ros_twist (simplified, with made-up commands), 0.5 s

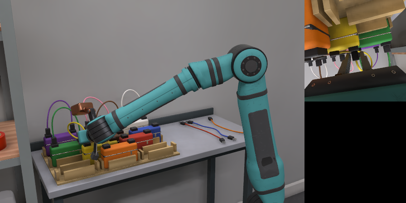R 674 383 124, 84 -29 -46, 32 95 0, 29. Base. Camera -441 1145 645, 67 -69 -27, -72 -69 -3

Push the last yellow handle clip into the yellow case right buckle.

twist: {linear: {x: -0.025, y: 0.008, z: 0.026}, angular: {x: -0.01, y: 0.05, z: 0.03}}
gripper: {position: 0.030}
cmd_vel: {linear: {x: 0.000, y: 0.000}, angular: {z: 0.000}}
